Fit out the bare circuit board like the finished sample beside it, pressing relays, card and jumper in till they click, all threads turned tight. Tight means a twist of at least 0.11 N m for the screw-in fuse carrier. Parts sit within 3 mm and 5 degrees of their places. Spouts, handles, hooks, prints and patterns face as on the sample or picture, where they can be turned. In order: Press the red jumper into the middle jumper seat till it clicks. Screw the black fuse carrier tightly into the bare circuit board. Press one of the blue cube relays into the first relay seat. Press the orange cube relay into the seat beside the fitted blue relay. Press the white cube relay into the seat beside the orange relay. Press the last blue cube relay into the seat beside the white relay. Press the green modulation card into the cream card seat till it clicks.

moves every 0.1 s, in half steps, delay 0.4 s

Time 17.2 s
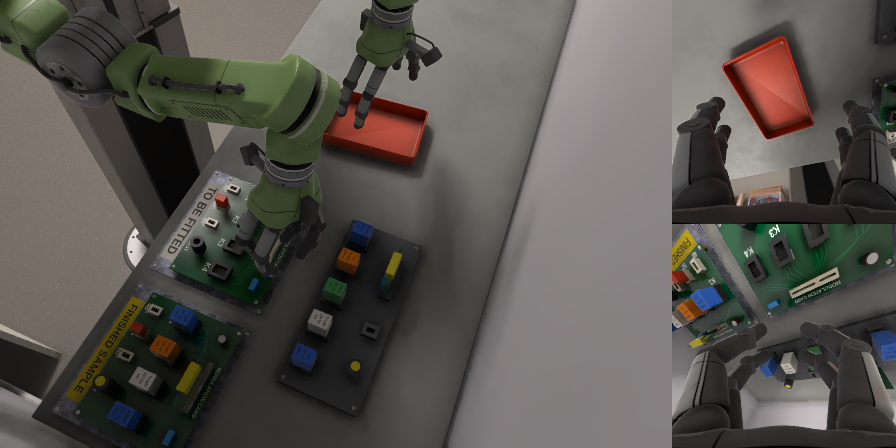C560 R492664328490598481555521581036t518474646i518526646m482526647r482474647e429618377 L524659409500600500435500424126t518574647i518426647m482426647r482574647e471621459

R564518432518410499500
R560524433517412497500e561472429
R550530441513422494500e551484436 Le505504497
R540536452509436493500e541488446 Le503500496
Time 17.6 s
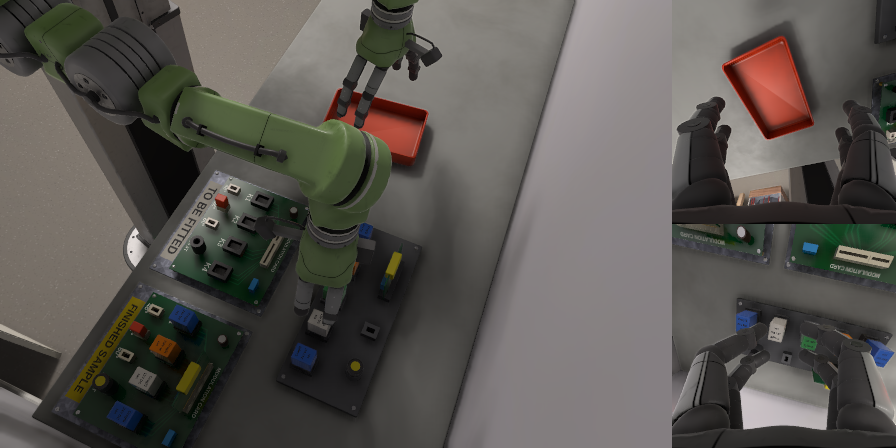C560 R504666315494599490501510600036t518474646i518526646m482526647r482474647e443610363 L524659409500600500435500424126t518574647i518426647m482426647r482574647e471621459

R525534472505458495500e528496466 Le502496498
R512530488503478496500e515502480
R502520498501492496500
R500508502
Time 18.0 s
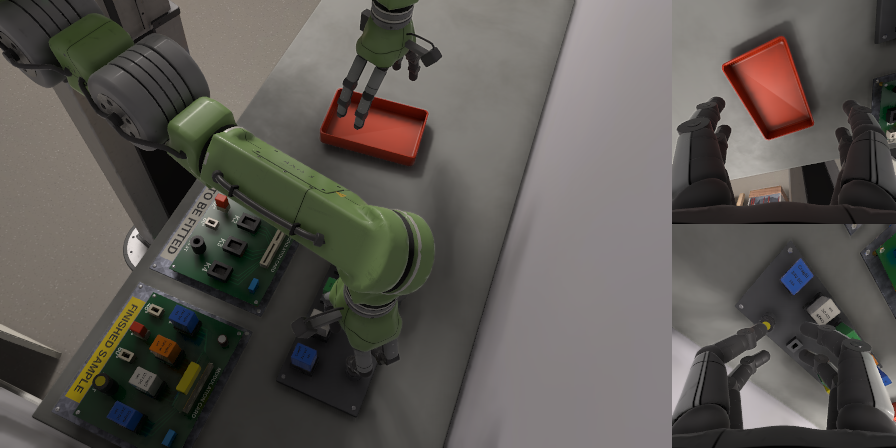C560 R516673301499600500445499583036t518474646i518526646m482526647r482474647e455604349 L524659408500600500435500424126t518574647i518426647m482426647r482574647e471622459

hold
hold
hold
hold
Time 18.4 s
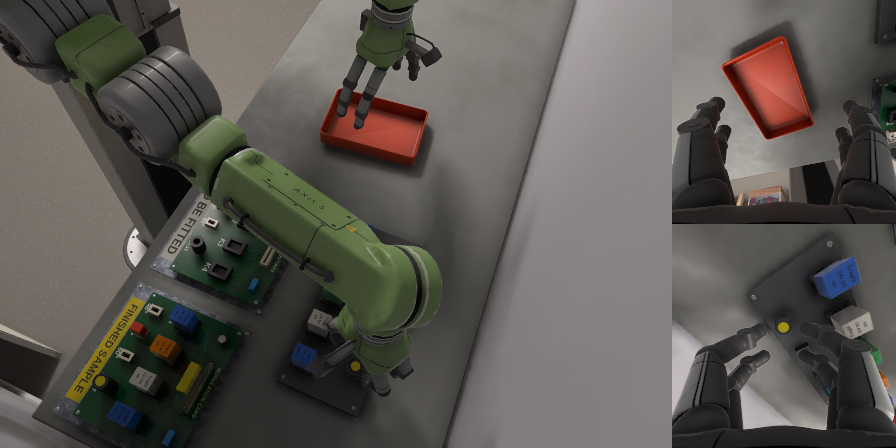C560 R517676300500600501440499580036t518474646i518526646m482526647r482474647e456605347 L524659409500600500435500424126t518574647i518426647m482426647r482574647e471622459

hold
R497498504
hold
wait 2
R495510503500498502500t500504500i500496500m500495500r500505500
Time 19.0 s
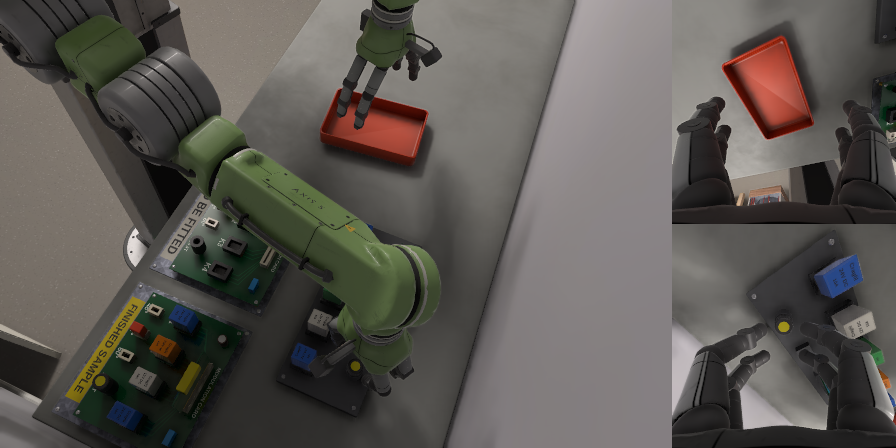C560 R518676300500600501440499580036t518474646i518526646m482526647r482474647e456605347 L524659409500600500435500424126t518574647i518426647m482426647r482574647e471622459

R495518503499498504500
R497518504t500504500i500496500m500495500r500505500
R500510502t500504500i500496500m500495500r500505500
Rt500504500i500496500m500495500r500505500
Rt500504500i500496500m500495500r500505500
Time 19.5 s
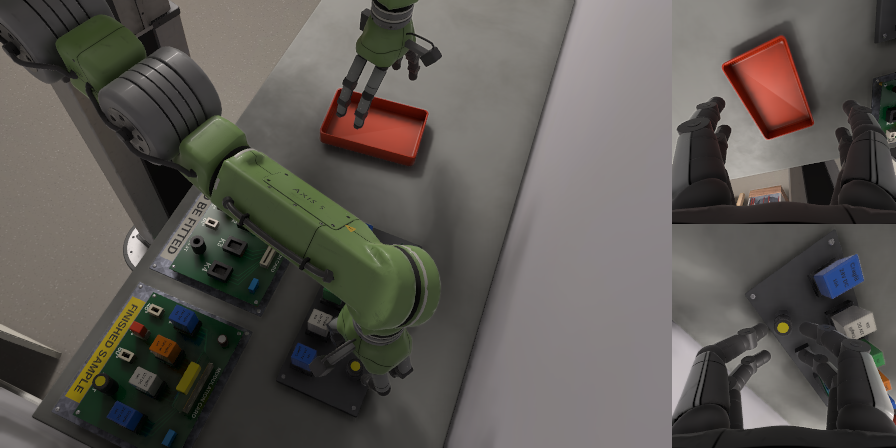C560 R517679301499600501439499579030t518477646i518523646m482523647r482478647e457605347 L524659409500600500435500424126t518574647i518426647m482426647r482574647e471622459

R495498503t500504500i500496500m500495500r500505500
Rt500504500i500496500m500495500r500505500
Rt500499500i500501500m500495500r500505500
Rm500495500r500505500
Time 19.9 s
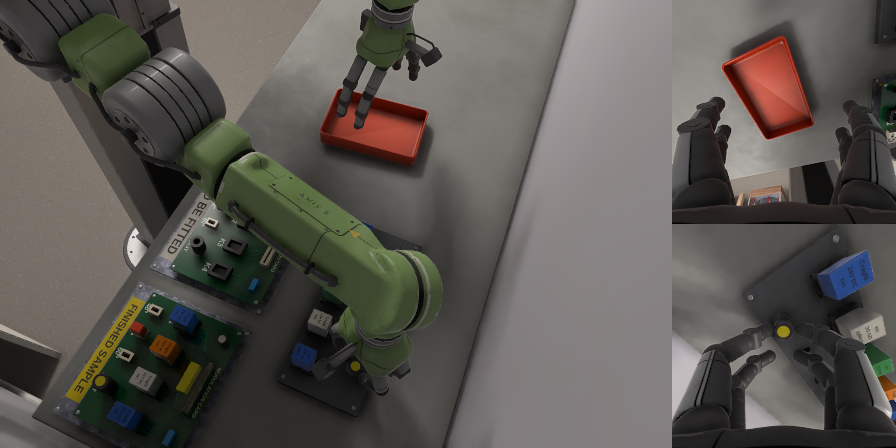C560 R518680301499600501439499579021t518482646i518519646m482517647r482483647e458605347 L524659409500600500435500424126t518574647i518426647m482426647r482574647e471622459

Rm500495500r500505500
Rm500495500r500505500
Rm500495500r500505500
Rt500506498i500492497m500492496r500508496
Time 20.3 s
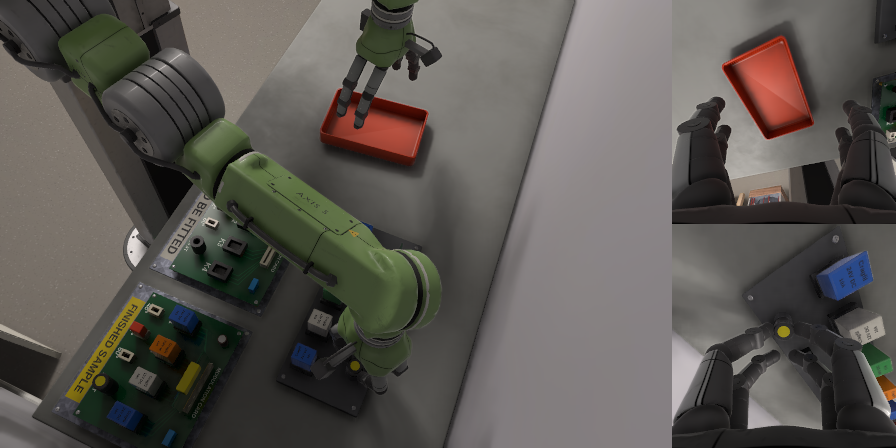C560 R517680301499600501439499579021t518482647i518519647m482511647r482489647e457605347 L524659409500600500435500424126t518574647i518426647m482426647r482574647e471622459

Rt500519492i500474488m500476485r500525485
R497496504t500529485i500460477m500463472r500537472
R497484504t500531482i500458473m500460468r500540468
R495470505i500459474
